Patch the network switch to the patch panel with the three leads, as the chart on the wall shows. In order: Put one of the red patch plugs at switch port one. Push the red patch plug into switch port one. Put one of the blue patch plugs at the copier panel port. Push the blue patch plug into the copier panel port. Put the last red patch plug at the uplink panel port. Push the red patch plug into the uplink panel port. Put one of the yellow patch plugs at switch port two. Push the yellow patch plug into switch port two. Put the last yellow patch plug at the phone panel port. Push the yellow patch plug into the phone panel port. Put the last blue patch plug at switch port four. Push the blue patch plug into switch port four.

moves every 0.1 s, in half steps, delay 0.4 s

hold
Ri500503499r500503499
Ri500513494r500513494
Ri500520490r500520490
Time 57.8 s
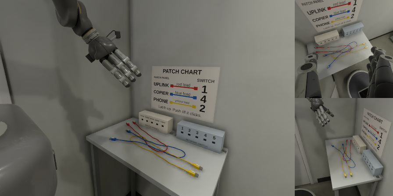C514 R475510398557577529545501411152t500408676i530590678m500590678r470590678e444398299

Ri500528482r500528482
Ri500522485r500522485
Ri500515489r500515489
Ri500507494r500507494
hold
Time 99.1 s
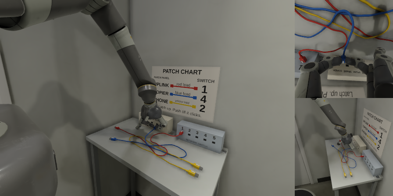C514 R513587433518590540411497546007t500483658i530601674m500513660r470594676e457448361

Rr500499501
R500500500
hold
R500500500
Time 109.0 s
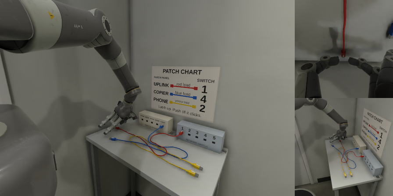C514 R453597460461589526439497421023t500475658i530623659m500522660r470623659e456472370

hold
hold
Rt500503500i500502498m500496500r500502498
Rm500495500
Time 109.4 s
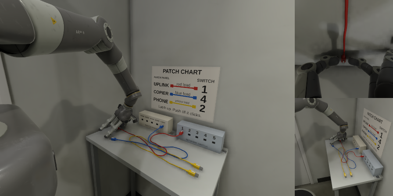C514 R453601460461589525440496420023t500475658i530623659m500522660r470623659e457476371

Rt500504500m500495500
Rt500504500m500495500
Rt500504500m500495500
Rt500504500m500495500
Rt500504500m500495500
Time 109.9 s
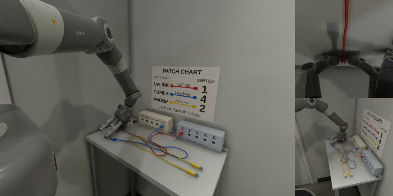C514 R453602460461589525440497420019t500477658i530622659m500520660r470622660e457476371

Rt500504500m500495500
Rt500501498i500502498m500497498
Rt500502497i500500499m500495496r500501499
Rt500504497i500499501m500493496r500499500
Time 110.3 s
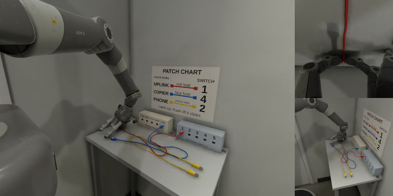C514 R453602460461589525440496420010t500481658i530622659m500514660r470622660e457476371

Ri500498501r500498501
Rt500505498i500498502m500492497r500499501
Ri500497503m500492496r500501500
Rt500506497i500494505m500491495r500501499
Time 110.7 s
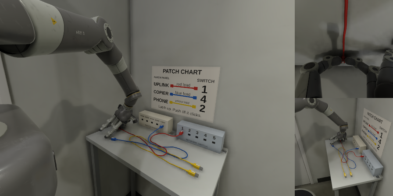C514 R453602460461589525440497420007t500482658i530621660m500513660r470621660e457476371

Ri500495504m500490495r500499501
R500498500t500507496i500495504m500489494r500496503
R503480500
R507460498t500508496i500495504m500488493
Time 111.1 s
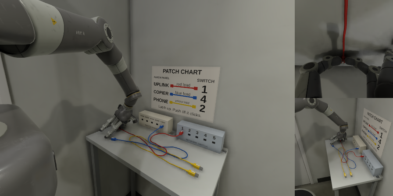C514 R453602460461589525440496420007t500482658i530620661m500512660r470617664e457476371

R515448494500510500500i500496503m500487493r500497502
R523446490500520500500t500509495r500496503
R533448487500528500500i500497502m500486492r500495503
R539456485500534500500t500510494i500497502m500485491r500496503
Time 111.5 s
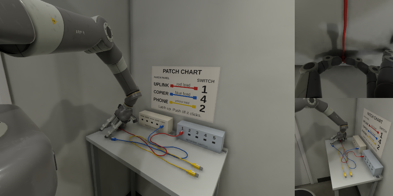C514 R453600460461589525440496420007t500482658i530617664m500512660r470614666e457475371

R539472485498536499500i500496503m500484491
R535486487498536499500t500511494i500495503m500484490r500496502
R533494490500536500500r500500499
R533498487500536500500i500498501r500501499
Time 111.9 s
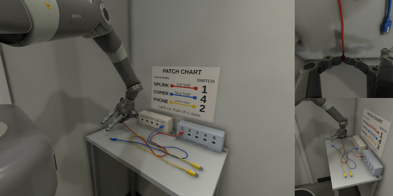C514 R459588458465589531429497429007t500482658i530612667m500512661r470610669e456462367

R533500487498536499500i500496502r500496502
R533500487498536499500i500495503r500493504
R531500489500536497500
R533500487501538498500i500496502r500495502
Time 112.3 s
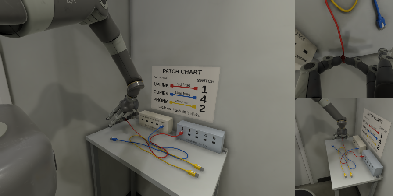C514 R467584456475589539412496452007t500482659i530607671m500512660r470605672e455454364

R533500487500538500500
R533500487498536499500r500497501
R531500489498536499500i500498501r500496502
R531500489500536500500
